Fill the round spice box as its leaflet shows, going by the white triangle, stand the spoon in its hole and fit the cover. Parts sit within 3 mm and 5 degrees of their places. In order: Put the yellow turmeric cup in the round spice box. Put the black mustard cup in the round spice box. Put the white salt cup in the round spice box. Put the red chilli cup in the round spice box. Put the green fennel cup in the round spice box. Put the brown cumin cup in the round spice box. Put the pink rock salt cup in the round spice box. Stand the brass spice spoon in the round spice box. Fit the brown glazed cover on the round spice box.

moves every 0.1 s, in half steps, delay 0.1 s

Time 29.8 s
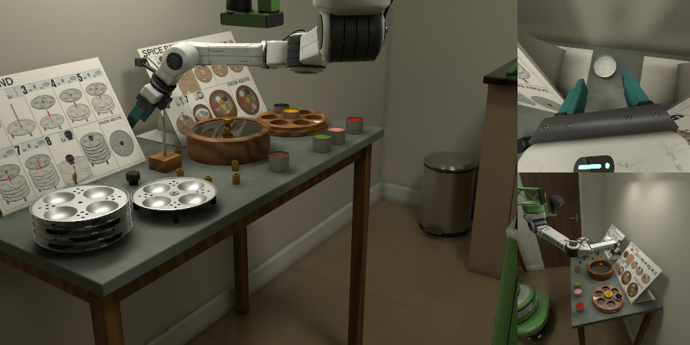C521 R410616662439577520530500595064e528565632

R451516525
R459512522
R478508515
hold
hold
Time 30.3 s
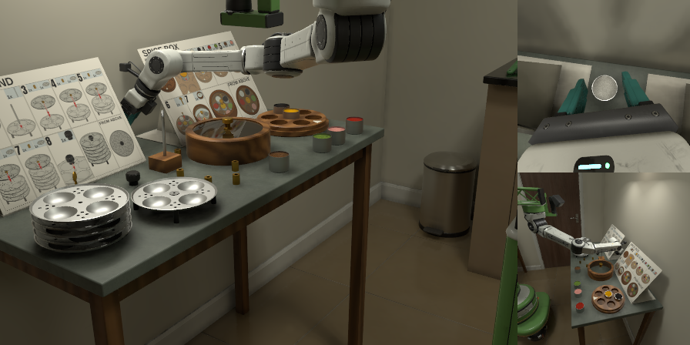C521 R400620666439577520531500595064e514567628

R500498500
hold
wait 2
R497512498
R492528498
R493536496
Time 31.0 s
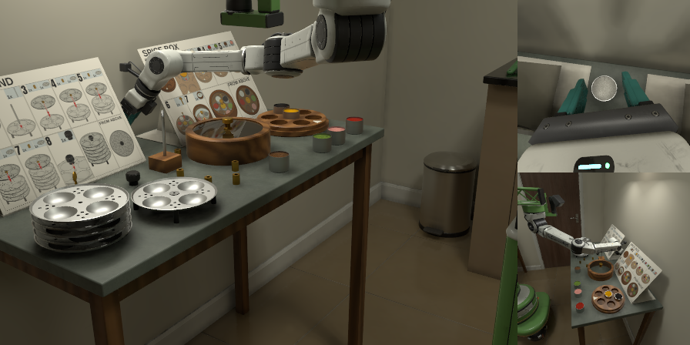C521 R400620666439576520531500595064e513567628

R498532499
R502518501
hold
hold
R500500500500500500476
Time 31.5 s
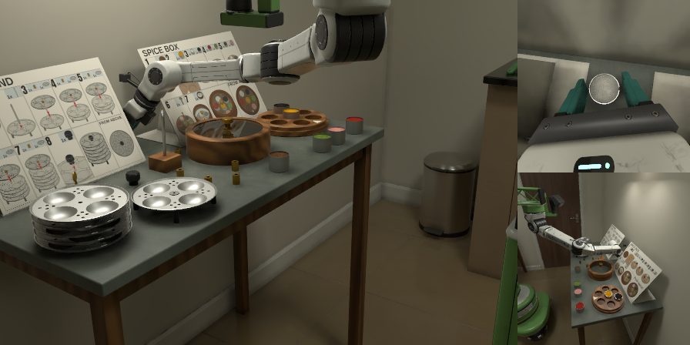C521 R399627666439577520531500595064e512570626

hold
hold
hold
hold
hold
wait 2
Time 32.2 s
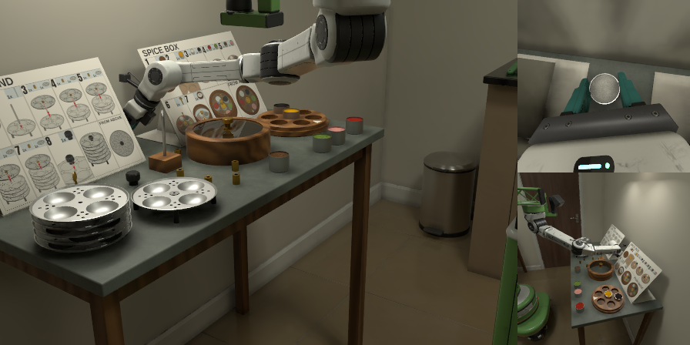C521 R399627666439577520531500595050e511570626

R503496499
R508482498
R518466497
R537456492
R555454486
R565456484
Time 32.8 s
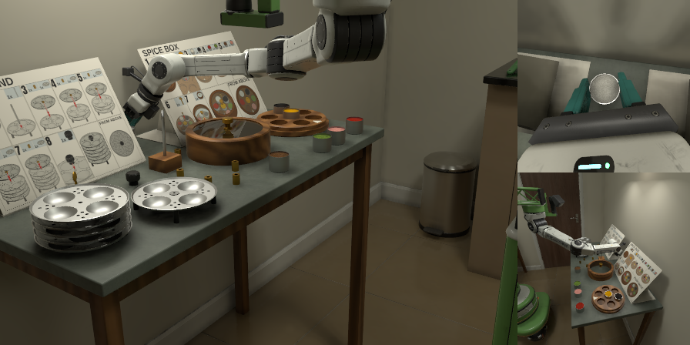C521 R403621665439576520531499595050e517568629

R566458483498500499500
R569458478e575494511
R573460471e578492509
R582462462
R592464457
